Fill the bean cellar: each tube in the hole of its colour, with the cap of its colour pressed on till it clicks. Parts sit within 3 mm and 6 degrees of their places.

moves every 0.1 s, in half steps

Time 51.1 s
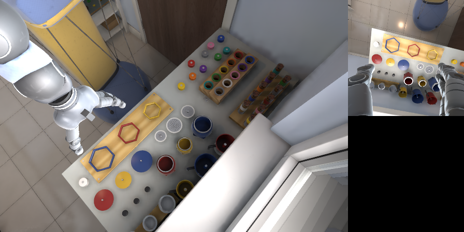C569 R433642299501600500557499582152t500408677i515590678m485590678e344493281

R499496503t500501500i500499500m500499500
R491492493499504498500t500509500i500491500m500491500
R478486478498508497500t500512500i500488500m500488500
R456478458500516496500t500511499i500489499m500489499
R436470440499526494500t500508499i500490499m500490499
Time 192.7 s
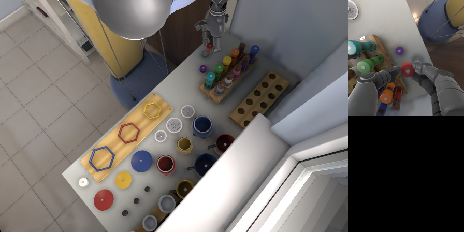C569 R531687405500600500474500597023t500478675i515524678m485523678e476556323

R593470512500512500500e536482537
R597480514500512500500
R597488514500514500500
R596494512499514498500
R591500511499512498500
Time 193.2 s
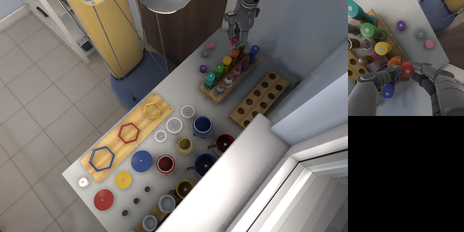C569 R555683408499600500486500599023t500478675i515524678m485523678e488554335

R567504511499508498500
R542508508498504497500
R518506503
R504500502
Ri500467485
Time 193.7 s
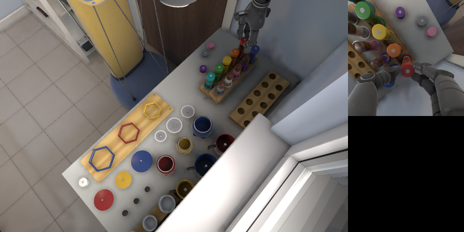C569 R566685409500600500490500599023t500478675i515524678m485523678e493557341

hold
hold
R498502501
R496506498
R497508499
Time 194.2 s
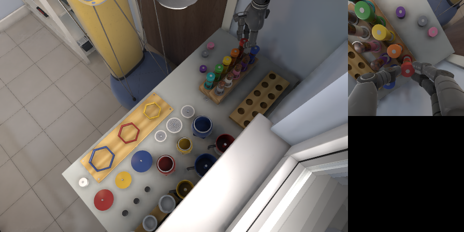C569 R566686408501600499490501599023t500478675i515524678m485523678e492557340

R498508501e502502503
R499508503e506506506
R500508504e503512501
R501510502e504514502
R498514501e500512500
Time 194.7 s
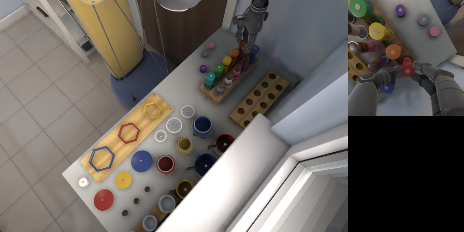C569 R566689408501600499490501599023t500478675i515524678m485523678e493559341

R499508503
R498510504
R499512503
R499516503
R498520501
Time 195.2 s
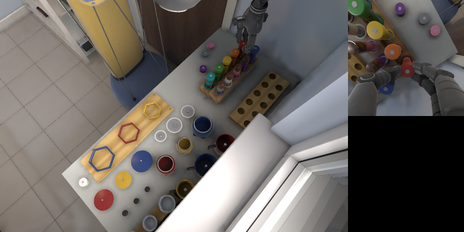C569 R566690408501600500490500599023t500478675i515524677m485523677e493559341

R498522501t500537480i500469487m500470487
R501498502500500500500
R499498503
hold
hold
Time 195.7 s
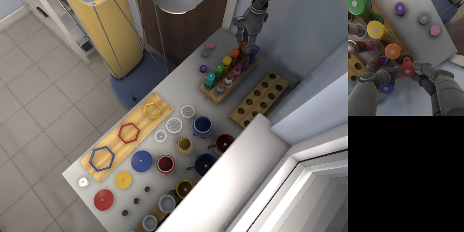C569 R566690408501600500490500599023t500478675i515524677m485523677e493560340

hold
hold
R499498503
hold
hold
hold
R499498503
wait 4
R499500503500502500500t500522491i500482494m500482494
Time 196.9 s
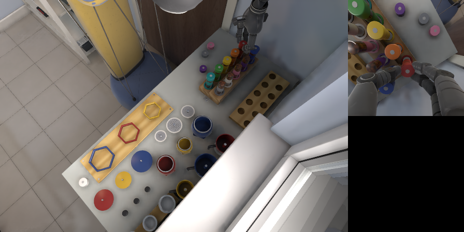C569 R566690408501600500490500599023t500478675i515524678m485523677e493560340

R498502501498502501500t500502500i500498500m500498500
R498502501498502501500t500499500i500501500m500501500
Rt500498500i500502500m500502500
Rt500498500i500503500m500503500
R499498503t500494500i500506500m500506500
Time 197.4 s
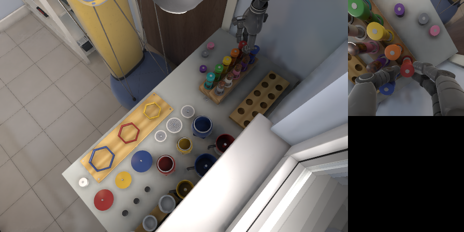C569 R566690408501600500491500600030t500474676i515527678m485526678e493560341

R499480503t500492500i500506500m500507500
R499460503500498500500i500504500m500505500
R494442501
R486434499t500499501
R457446491
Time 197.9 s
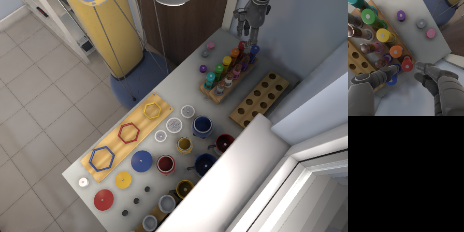C569 R564679408501600500490500600043t500466676i515532678m485532678e490553338

R428466480e457476456
R410482475e447482446
R405492473e443492443
R406506472e445506447
R410520475e446512449
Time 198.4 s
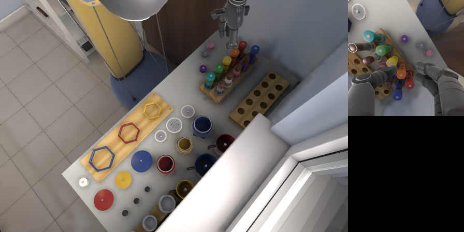C569 R541675401501600500490500600044t500466677i515532678m485532678e476548324

R417542478
R428560480
R444576485
R460586491
R477592497e498564492
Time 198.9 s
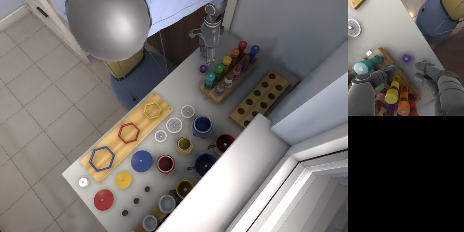C569 R523693395501600500490500600044t500466677i515532678m485532678e467561315

R490590499
R498570501
R499548503500500500500
R499522503
hold
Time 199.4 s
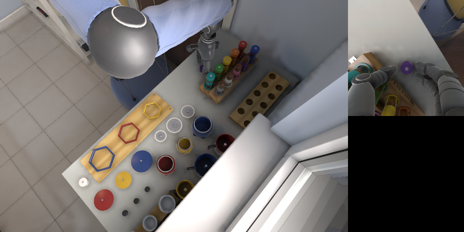C569 R522710395500600500490500600044t500466677i515532678m485532678e468573316

hold
R499498503
R501500502t500505500i500496500m500496500
R504512502t500506500i500495500
R504524502t500506500i500495500m500496500
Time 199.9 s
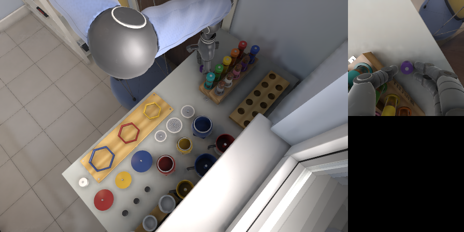C569 R522711395500600500490500600037t500470677i515529678m485530678e469574316

R502522503t500506500i500495500m500496500
R502512503t500506500i500495500m500496500
Rt500506500i500495500m500496500
R499500503t500501499i500499499m500501500
Rt500516494i500488496m500489497
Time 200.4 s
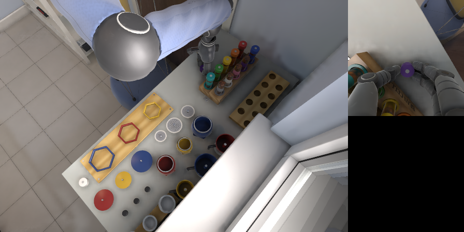C569 R522715395500600500490500600028t500475677i515525678m485526678e469577316

R499498503t500530486i500476491m500477492
R499480503t500539478i500468486m500469487e499482498
R499460503i500468486
R499432503t500538479i500467486m500469487
R501414502t500537480
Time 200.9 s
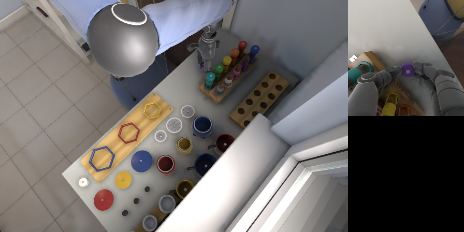C569 R522707395500600500490500600023t500479675i515525678m485525677e468571316

R512404500500496500500e491434496
R525406499498490501500e500430504
R546420496499482503500e507440512
R569436494501474502500e518452522
R579458492501468502500e524466525
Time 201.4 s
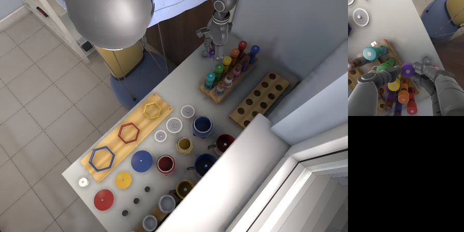C569 R532684393500600500477500597023t500479675i515525678m485525677e469553318

R585470491500466500500
R584488489498468501500
R585494491499468498500
R585496491499466498500
R580496489499468498500e537490538
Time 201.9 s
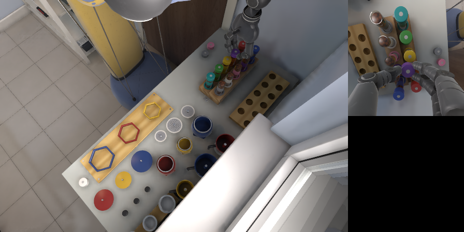C569 R556680390499600500447499585023t500479675i515525678m485525677e480549328

R566498493499474498500
R545498497499482498500
R521498499499490498500
R505498501
hold
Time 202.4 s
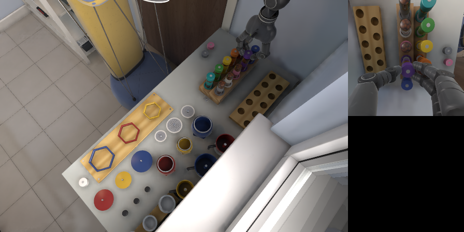C569 R567680388500600500435500576023t500479675i515525678m485525677e485548333

hold
R501500502
R503504501
R503508501
R501510502
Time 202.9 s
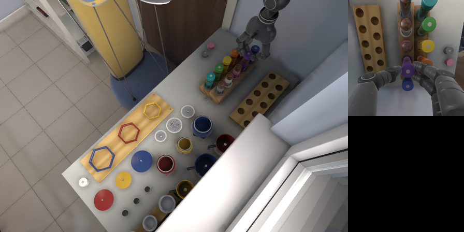C569 R567682388500600500435500576023t500479675i515525678m485525677e485548334

R501510502
R499508503
R499508503
R499508503t500536481m500468486
R499508503
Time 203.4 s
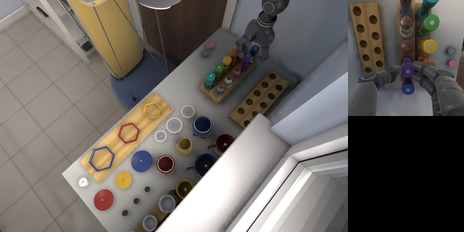C569 R567685388500600500435500576023t500479675i515525678m485525677e486551334

R499510503
R499514503
R499516503
R499520503
R499524503t500538479i500468487m500470488
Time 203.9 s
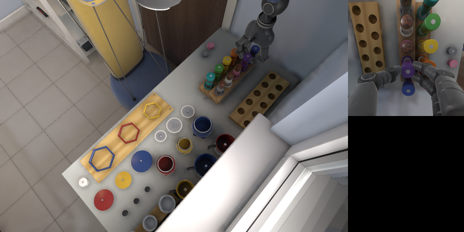C569 R567686388500600500435500576023t500479675i515524677m485524677e486552334

R501498502
R499498503
hold
hold
hold
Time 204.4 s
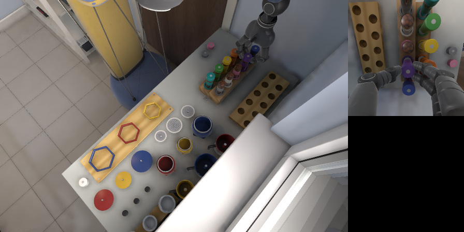C569 R568685388500600500435500576023t500479675i515525678m485525677e486552333

hold
R499498503
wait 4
R499498503
hold
hold
hold
R499500503t500523490i500479493m500481494
R498502504500502500500t500504498i500496499m500497499
Rt500499500i500501500m500501500
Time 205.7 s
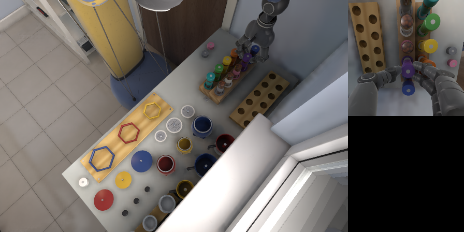C569 R567685388500600500436500577025t500478675i515525678m485525678e486552333

Rt500498500i500502500m500502500
Rt500498500i500503500m500503500
R499498503t500493500i500506500m500506500
R499480503t500491500i500506499m500507500
R499460505500498500500t500493501i500503500m500504501
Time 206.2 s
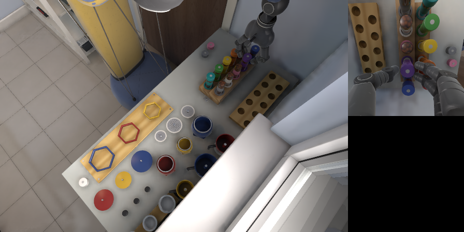C569 R567684388500600500436500577039t500470676i515532678m485532678e485551333

R492446514m500500501
R480444526m500499500
R463462550
R446486570e503492505
R439504581e512504512
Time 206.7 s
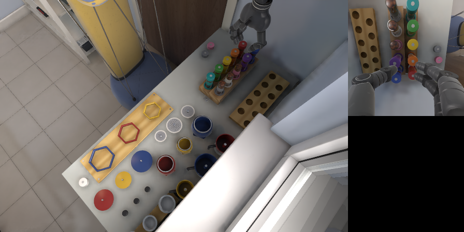C569 R559674398500600500435500576043t500467676i515533678m485532678e484544333

R440512583e514512512
R439522581
R441528577500500500500
R444540573
R446550570
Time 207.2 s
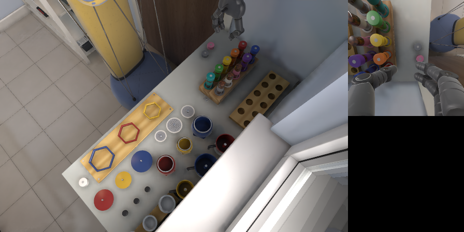C569 R543681419501600500435501576043t500467676i515533678m485532678e489550337

R453564561e528550527
R463576550
R477586532
R490588515
R496574505
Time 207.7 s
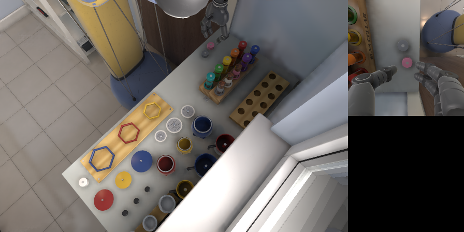C569 R535703430500600500435500576043t500467676i515533678m485532678e495567343

R499550503
R499522503
hold
hold
R500512500t500504500i500496500m500496500
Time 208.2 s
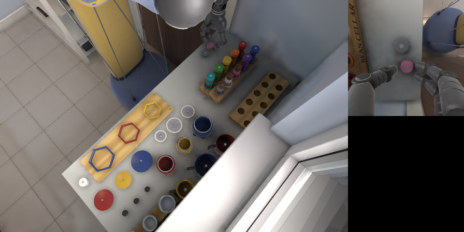C569 R534710430500600500435500576043t500467676i515533678m485532678e496572343

R499526498t500505500i500495500m500495500
R500524500t500505500i500495500
R499512503t500505500i500495500m500495500
R498504504t500505500i500495500m500495500
R499500503t500505500i500495500m500495500
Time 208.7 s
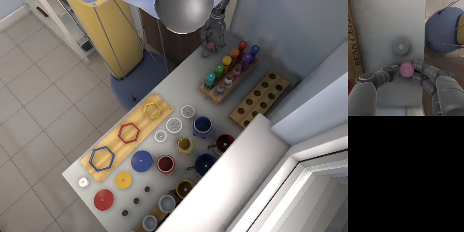C569 R534715430500600500435500576030t500473676i515526678m485526678e496576344

Rt500499500i500500499m500495500
R500498500t500514494i500488496m500490496
R500482500t500529486i500477491m500479491
R502462499t500540478i500468487m500470486e501468497
R505436490t500538480
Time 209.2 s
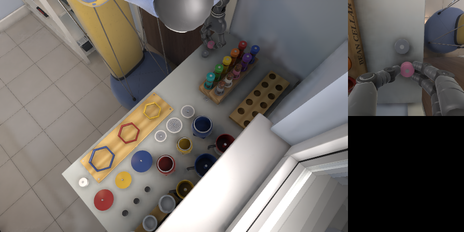C569 R534711429500600500435500576024t500477675i515524677m485522677e495573343

R512416477
R517414462
R524418451i500468486
R528430439
R533440431e464448468
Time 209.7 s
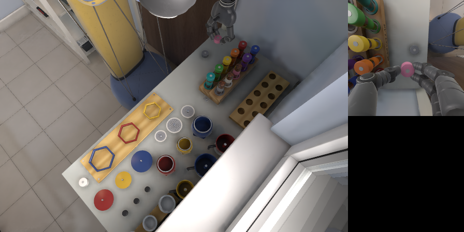C569 R540689417501600500435500576023t500478675i515525677m485522677e488556335

R535450426
R537462422
R538476416
R541484413
R539492414e481492484
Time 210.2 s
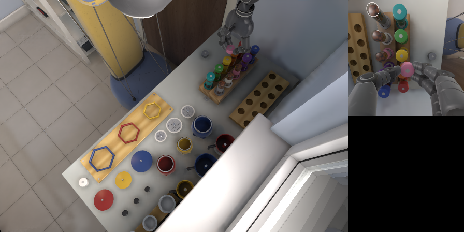C569 R550680394500600500435500576023t500478675i515525677m485522677e478549326

R537498422e486494488
R530498438
R519498458
R509498480
hold
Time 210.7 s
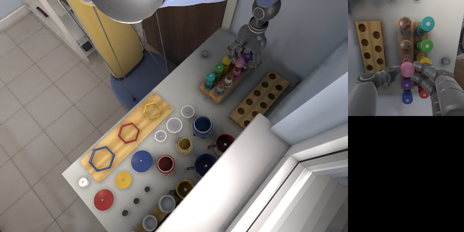C569 R557680378500600500435500576023t500478675i515525677m485522677e475547324

hold
hold
hold
R499502503
R501506502
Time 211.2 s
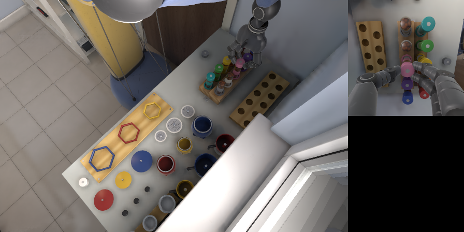C569 R557681378501600500435500576023t500478675i515525677m485522677e475548324

R501508502
R499508503
R499510503
R499510503
R500508504
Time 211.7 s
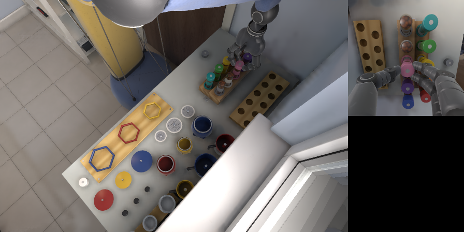C569 R557684378500600500435500576023t500478675i515525677m485522677e476550324

R500506504t500536482
R499508503
R501510502
R501514502
R499518503
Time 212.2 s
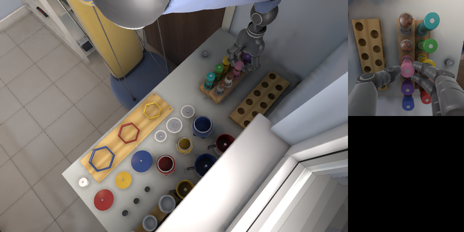C569 R558685378500600500435500576023t500477675i515524677m485522677e476551324

R498522501t500537481i500469488
R498526501
R501498502
hold
hold
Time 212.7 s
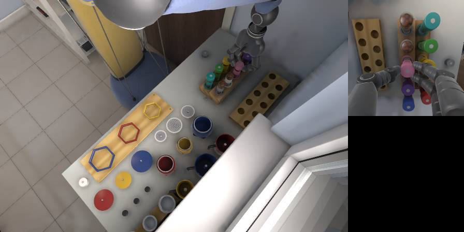C569 R558686378500600500435500576023t500478675i515525677m485521676e476552324

R498498504
hold
hold
Rt500530485i500474490m500477491
R499500503500498500500t500512496i500490497m500491497
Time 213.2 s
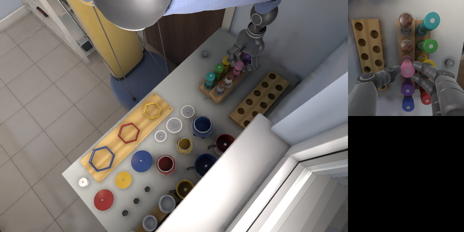C569 R558686378500600500435500576023t500477675i515525677m485522677e476551324

Rt500499500i500501500m500501500
Rt500498500i500502500m500502500
Rt500498500i500503500m500502500
R499496503t500497500i500503500m500503500
R499476503t500494500i500505500m500507500
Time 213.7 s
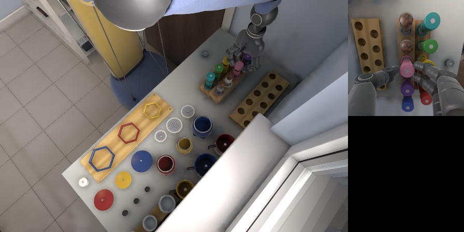C569 R558685378500600500435500576032t500473675i515529678m485526677e476551324

R498454501498502501500t500493501m500507501
R492436498i500502500
R481432492500500500500
R456448473500498500500e450462467
R429468452e432472452
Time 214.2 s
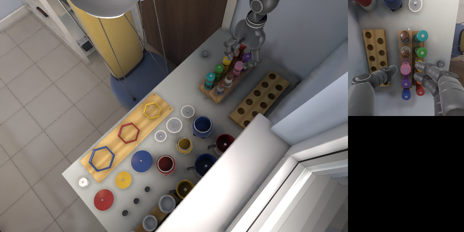C569 R550671373500600499434501576042t500467676i515532678m485531678e469542320

R414482442501498502500e420484445
R411488441e412490443
R412494443500496500500e413496448
R412498443e414498454
R412498443499498503500e410498456
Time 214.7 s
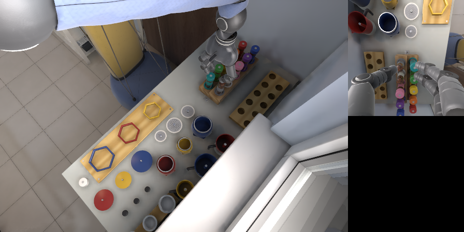C569 R526669356501600500433501574042t500467676i515532678m485531678e444538305

R411498441499498503500e407502458
R409500442501496502500e402502461
R409502442e400504465
R411502441498498501500e399508467
R412502443498498501500e399508472
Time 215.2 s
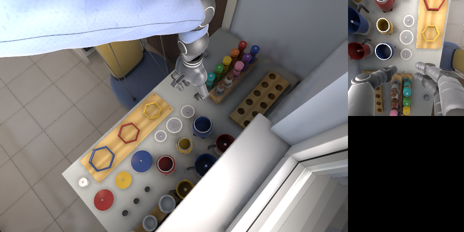C569 R501670339501600500431501572042t500467676i515532678m485531678e416538295

R412504443501498502500e398510477
R412506443501496502500e393512480
R412506443e393516485
R412506443498498501500e393518489
R412508443498498501500e391518493
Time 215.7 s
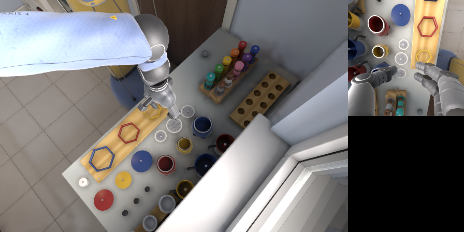C569 R476672322501600500429500570042t500467676i515532678m485531678e386541290

R412510443e391520498
R412510443498498501500e392524502
R412512443498496501500e392526506
R412512443e395528512
R414514442499498503500e396542513
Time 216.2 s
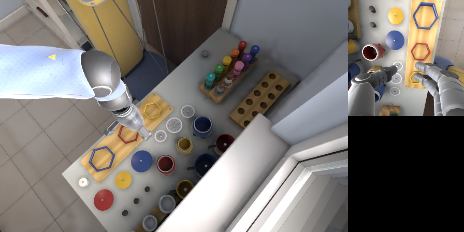C569 R454676307501600500427501569042t500467676i515532678m485531678e356547291

R414516442498498501500e392560518
R412518443498496501500e399550523
R413520445e410536526
R416520445500498500500e415532530
R415524444500498500500e421532531
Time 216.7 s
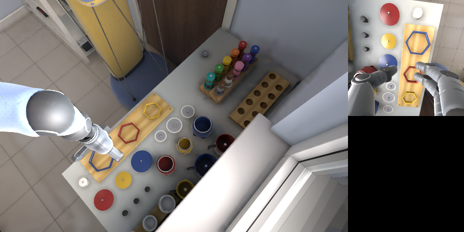C569 R427683288501600501425500566042t500467676i515532678m485531678e328558298

R418526444498498501500e425542531
R419530446498498501500e434544530
R419534446498498501500e439536530
R421538447498498501500e453524526
R424544450498498501500
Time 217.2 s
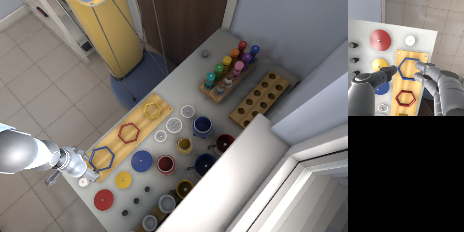C569 R404693273500600501424500565042t500467676i515532678m485531678e311568306

R430554453498498501500
R439562460497498499500
R459558474497498499500
R477546488
R492524498
